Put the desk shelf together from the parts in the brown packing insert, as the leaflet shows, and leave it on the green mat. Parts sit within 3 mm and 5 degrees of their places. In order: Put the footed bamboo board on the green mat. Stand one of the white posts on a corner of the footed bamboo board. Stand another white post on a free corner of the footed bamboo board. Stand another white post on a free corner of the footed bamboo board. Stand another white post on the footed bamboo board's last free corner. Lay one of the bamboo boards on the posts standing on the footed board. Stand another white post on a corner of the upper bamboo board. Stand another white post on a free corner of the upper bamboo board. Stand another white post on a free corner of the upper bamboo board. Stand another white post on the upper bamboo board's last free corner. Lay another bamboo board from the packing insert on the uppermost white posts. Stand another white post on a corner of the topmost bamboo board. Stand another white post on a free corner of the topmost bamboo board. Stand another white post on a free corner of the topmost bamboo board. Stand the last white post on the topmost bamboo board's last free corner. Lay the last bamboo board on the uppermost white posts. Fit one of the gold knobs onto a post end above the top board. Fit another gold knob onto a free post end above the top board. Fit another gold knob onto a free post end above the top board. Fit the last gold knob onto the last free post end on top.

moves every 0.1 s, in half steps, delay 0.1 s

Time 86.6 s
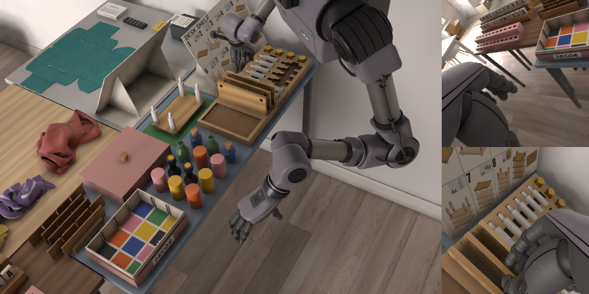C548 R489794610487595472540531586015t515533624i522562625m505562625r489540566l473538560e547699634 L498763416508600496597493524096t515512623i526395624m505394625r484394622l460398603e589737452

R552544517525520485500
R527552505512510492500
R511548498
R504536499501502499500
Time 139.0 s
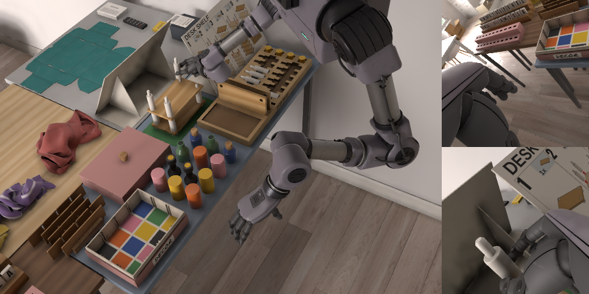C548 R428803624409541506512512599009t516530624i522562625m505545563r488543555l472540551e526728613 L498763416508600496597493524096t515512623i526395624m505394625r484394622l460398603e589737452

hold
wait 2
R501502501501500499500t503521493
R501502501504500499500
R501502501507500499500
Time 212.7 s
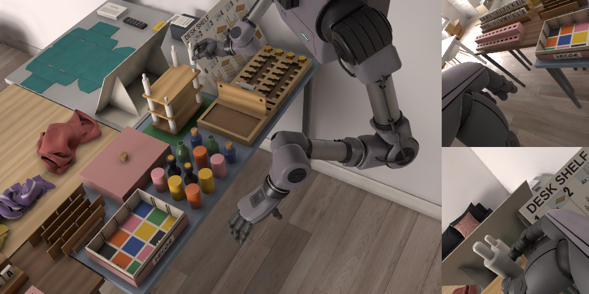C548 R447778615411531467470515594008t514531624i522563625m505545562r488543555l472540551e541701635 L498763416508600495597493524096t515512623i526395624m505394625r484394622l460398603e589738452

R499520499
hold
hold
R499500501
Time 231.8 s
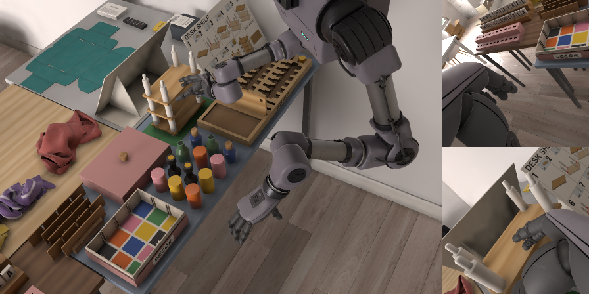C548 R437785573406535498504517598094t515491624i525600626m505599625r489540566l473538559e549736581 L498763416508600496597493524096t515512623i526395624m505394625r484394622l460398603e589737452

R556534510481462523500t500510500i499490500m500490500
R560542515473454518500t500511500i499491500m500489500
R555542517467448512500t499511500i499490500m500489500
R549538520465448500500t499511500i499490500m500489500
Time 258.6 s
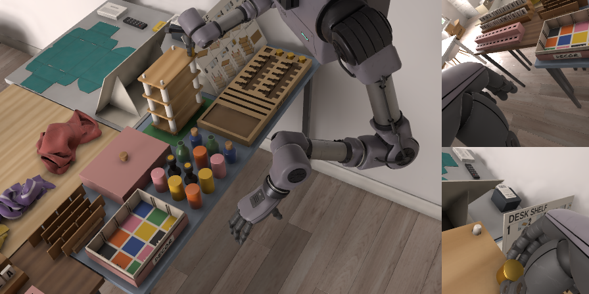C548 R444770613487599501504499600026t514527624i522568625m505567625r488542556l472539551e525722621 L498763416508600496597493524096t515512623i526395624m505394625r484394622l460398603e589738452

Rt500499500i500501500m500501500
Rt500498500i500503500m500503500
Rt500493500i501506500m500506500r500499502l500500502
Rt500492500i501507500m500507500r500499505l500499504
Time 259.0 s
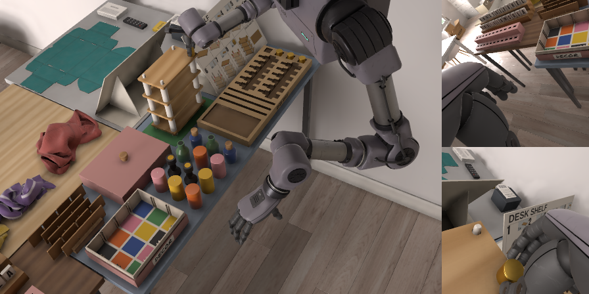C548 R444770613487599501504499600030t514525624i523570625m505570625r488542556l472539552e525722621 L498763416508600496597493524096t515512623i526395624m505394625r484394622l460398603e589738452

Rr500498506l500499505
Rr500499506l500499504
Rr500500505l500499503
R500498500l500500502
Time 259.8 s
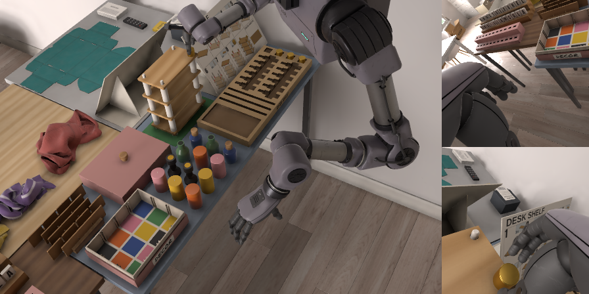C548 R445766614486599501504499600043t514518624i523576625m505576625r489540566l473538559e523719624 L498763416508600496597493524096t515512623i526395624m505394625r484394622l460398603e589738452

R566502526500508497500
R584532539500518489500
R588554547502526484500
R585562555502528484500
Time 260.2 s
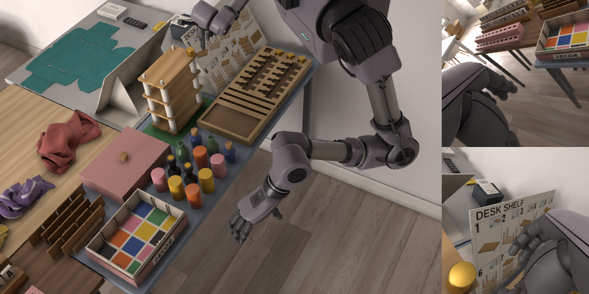C548 R460768621490599504513498599043t514518624i523576625m505576625r489540566l473538559e524699639 L498763416508600496597493524096t515512623i526395624m505394625r484394622l460398603e589738452

R583566559500528486500
R582564563500528486500
R582564561499528484500
R584564563499530484500
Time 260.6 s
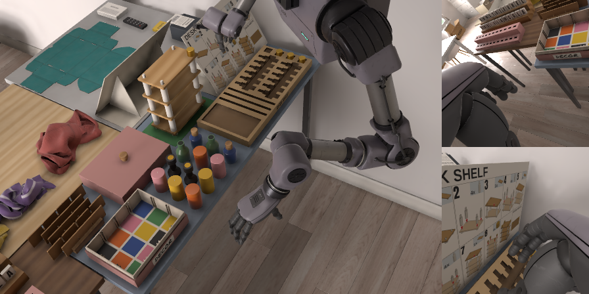C548 R479783633502600505534495594043t514518624i523576625m505576625r489540566l473538559e529694642 L498763416508600496597493524096t515512623i526395624m505394625r484394622l460398603e589738452

R583560565499530487500
R583558565498530489500
R589556565496530490500
R589550565496532493500
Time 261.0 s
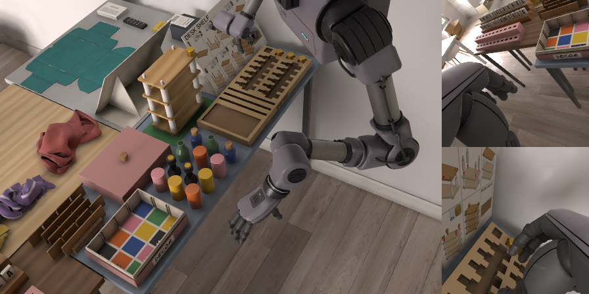C548 R498796647512599501554492584043t514518624i523576625m505576625r489540566l473538559e534693641 L498763416508600496597493524096t515512623i526395624m505394625r484394622l460398603e589738452

R590548566497534494500
R593546567499534496500
R597544565497534500500
R596538564497532503500
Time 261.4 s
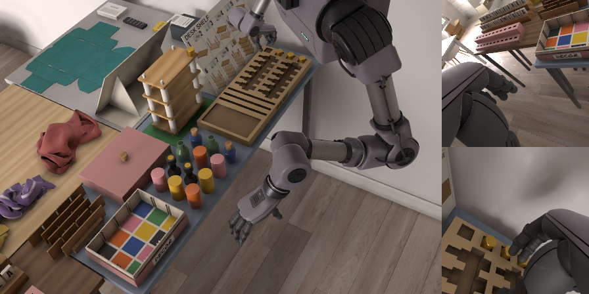C548 R519807661515599495573492567043t514518624i523576625m505576625r489540566l473538559e539694640 L498763416508600496597493524096t515512623i526395624m505394625r484394622l460398603e589738452

R597536560496532504500
R592538548496528507500
R573544533497520508500
R543548517498510504500
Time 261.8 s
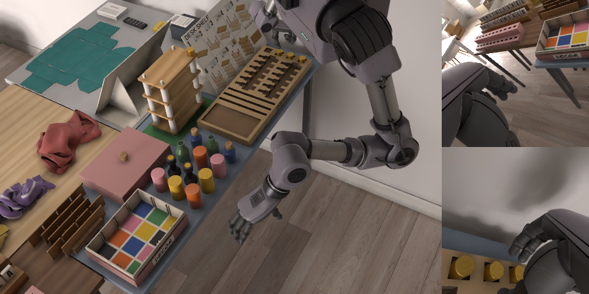C548 R540816673509599489587498549043t514518624i523576625m505576625r489540566l473538559e544697637 L498763416508600496597493524096t515512623i526395624m505394625r484394622l460398603e589738452

R518544505500504503500
R504536499
R500520500
hold
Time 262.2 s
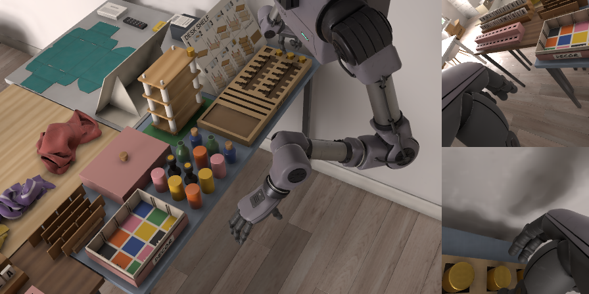C548 R544825674506599488589500546043t514518624i523576625m505576625r489540566l473538559e544707630 L498763416508600496597493524096t515512623i526395624m505394625r484394622l460398603e589738452

R499500501
hold
Rt501500500
R499504499
R500508497499502499500
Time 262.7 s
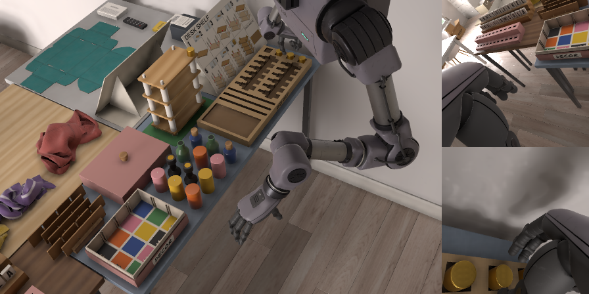C548 R544825674506599488588500547043t515518624i523576625m505576625r489540566l473538559e544709629 L498763416508600496597493524096t515512623i526395624m505394625r484394622l460398603e589738452

R500510497
R500510500
R500510500
R500512500
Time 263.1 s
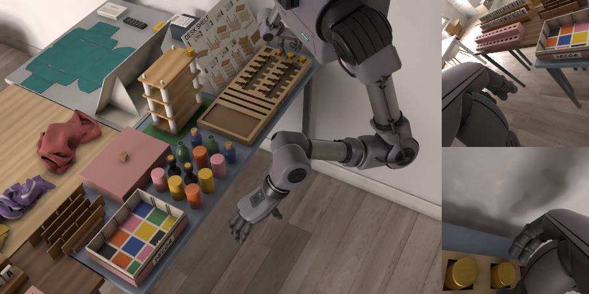C548 R544827674507599487589500546043t515518624i523576625m505576625r489540566l473538559e542711627 L498763416508600496597493524096t515512623i526395624m505394625r484394622l460398603e589738452

R500510500
R499510499
R500510500
R500510500
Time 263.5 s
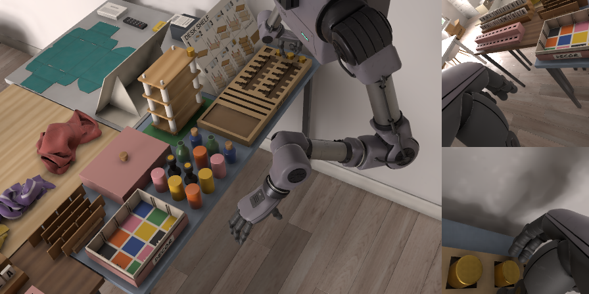C548 R544829674507599487589500546043t515518624i523576625m505576625r489540566l473538559e541714625 L498763416508600496597493524096t515512623i526395624m505394625r484394622l460398603e589738452

hold
R500502500
hold
hold
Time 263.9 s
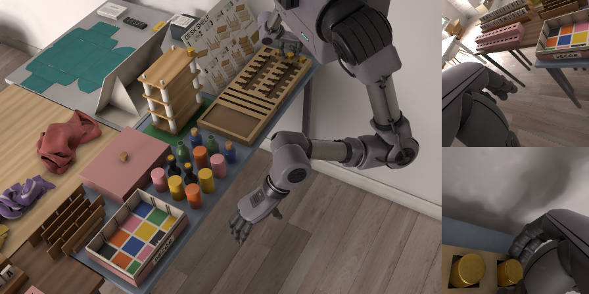C548 R544831674507599487589500546043t515518624i523576625m505576625r489540566l473538559e540716624 L498763416508600496597493524096t515512623i526395624m505394625r484394622l460398603e589738452

Rt500501500i500499500m500499500
Rt500504500i500496500m500496500
Rt500508500i499492500m500492500
Rt500510500i499490500m500490500
Rt500501500i500499500m500500501
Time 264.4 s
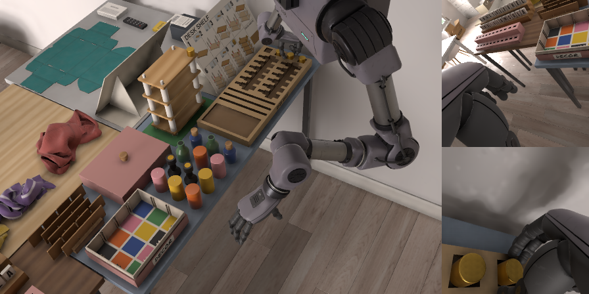C548 R543831673507599488589500546036t515522624i523572625m505572625r489540566l473538559e540716624 L498763416508600496597493524096t515512623i526395624m505394625r484394622l460398603e589738452

Rt500506499i500497499m500498499r500500499l500500499
Rt501512497i500494499m500494498r500500497l500500497
Rt501517496i499491498m500491497
Rt501514496r500500497l500500497
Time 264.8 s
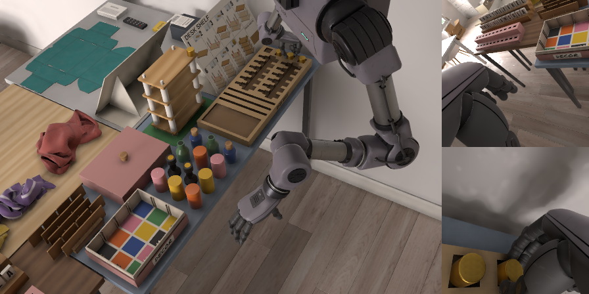C548 R543831673507599488589500546024t515528624i522567625m505567625r489540565l473538558e540716624 L498763416508600496597493524096t515512623i526395624m505394625r484394622l460398603e589738452

Rt501514496i499492498m500493498r500500497l500500498
Rl500500498
Rr500500497l500500498
R500498500t502514496l500501498
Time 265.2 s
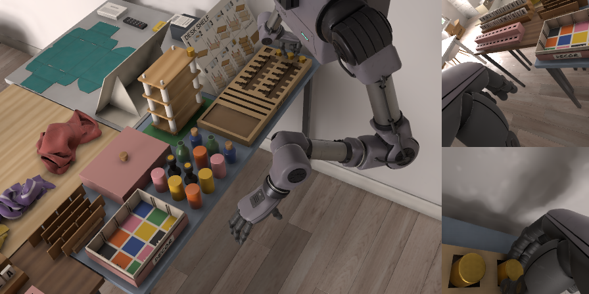C548 R543831673507599488589500546023t515529624i522567625m505566625r489540561l473538555e540716624 L498763416508600496597493524096t515512623i526395624m505394625r484394622l460398603e589738452

R500484500r500501497l500501498
R499468501
R490454504500496500500
R473446498500492500500r500501498l500501499
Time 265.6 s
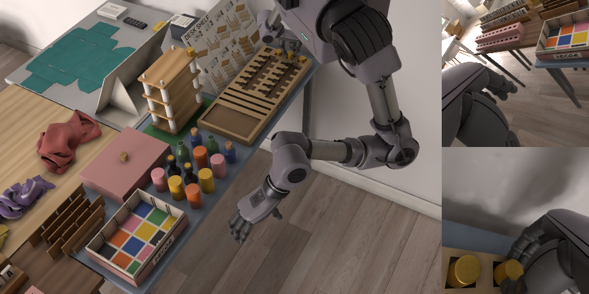C548 R543827673507599488589499546023t515529624i522567625m505566625r488541558l473538553e542712627 L498763416508600496597493524096t515512623i526395624m505394625r484394622l460398603e589738452

R442444488499482499500
R409448479497470497500
R388456471496464498500
R385464465496464498500
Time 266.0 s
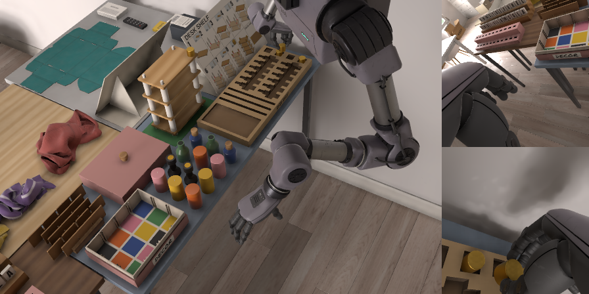C548 R534817672509599489583499555023t515529624i522567625m505566625r488542556l472539552e542698637 L499763416508600496597493524096t515512623i526395624m505394625r484394622l460398603e589738452

R382464462497462497500
R380466459499460499500
R384466461497460500500
R384464461497462500500
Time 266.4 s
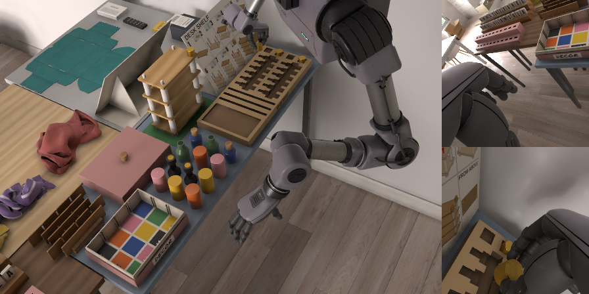C548 R506807664515598490562499579023t515529624i522567625m505566625r488542556l472539552e534695640 L498763416508600496597493524096t515512623i526395624m505394625r484394622l460398603e589738452

R387462461499462501500
R385460457499462501500
R387458455499462501500
R392456456498462504500
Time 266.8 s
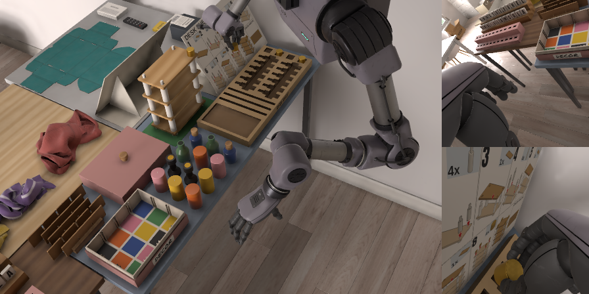C548 R480799655517598494536500593023t515529624i522567625m505566625r488542556l472539552e525697641 L498763416508600496597493524096t515512623i526395624m505394625r484394622l460398603e589738452

R400448449500462503500
R407442445500462503500
R414434438500462503500
R421428437501462501500
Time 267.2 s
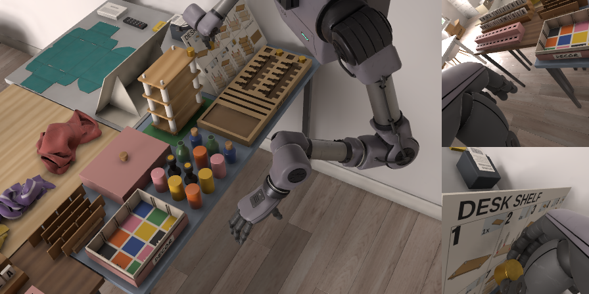C548 R457787645516599498507501600023t515529624i522567625m505566625r488542556l472539552e518699640 L498763416508600495597493524096t515512623i526395624m505394625r484394622l460398603e589738452

R424418440503462500500
R428414450504462499500
R428416455503460500500
R428426455500460503500
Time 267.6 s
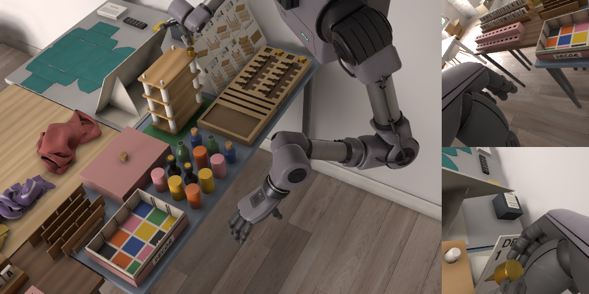C548 R441769633516599505478498598023t515529624i522567625m505566625r488542556l472539552e510697640 L498763416508600496597493524096t515512623i526395624m505394625r484394622l460398603e589738452

R442460461497468503500
R461496468496476501500
R484526480496486501500
R495534494
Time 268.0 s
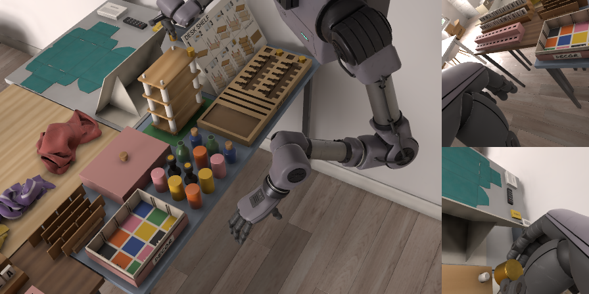C548 R428760624513599508455499589023t515529624i522567625m505566625r488542556l472539552e505700637 L498763416508600495597493524096t515512623i526395624m505394625r484394622l460398603e589738452

R500524500
hold
hold
hold
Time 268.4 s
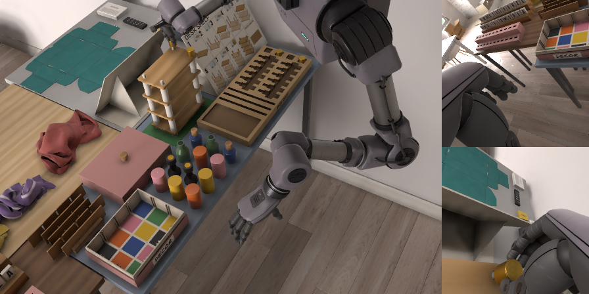C548 R427765623512599507453500588023t515529624i522567625m505566625r488542556l472539552e508709632 L498763416508600496597493524096t515512623i526395624m505394625r484394622l460398603e589738452

hold
R500502503
R498504504
R498506504500500503500
R498506504
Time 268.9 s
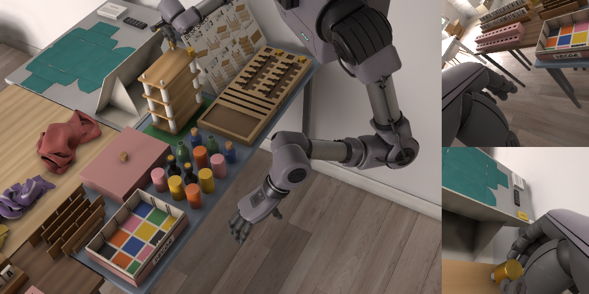C548 R427765624512599507453499588023t515529624i522567625m505566625r488542556l472539552e508709632 L498763416508600496597493524096t515512623i526395624m505394625r484394622l460398603e589738452

R500506503
R500508500
R500512500
R500512500
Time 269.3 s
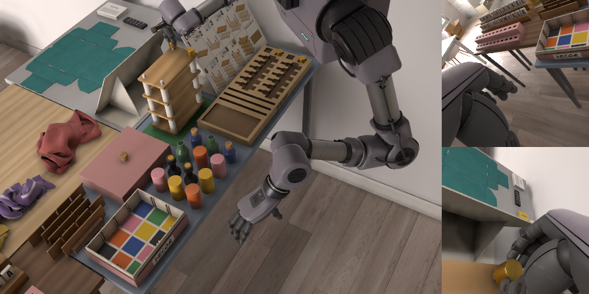C548 R427767624511599507453499588023t515529624i522567625m505566625r488542556l472539552e509710632 L498763416508600496597493524096t515512623i526395624m505394625r484394622l460398603e589738452

R500510500
R500510500
R500510500
R500510500
